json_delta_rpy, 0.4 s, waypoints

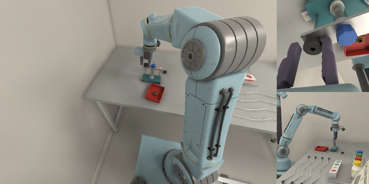R 498 243 125, 0 0 -100, -17 -98 0, 33. Camera 13 200 489, 60 12 -79, 20 -98 0

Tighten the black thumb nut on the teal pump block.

{"arm": {"position": {"x": -0.2, "y": 1.0, "z": 0.0}, "rotation": {"roll": 0.0, "pitch": 0.0, "yaw": -0.5}, "grip": 0.23}}
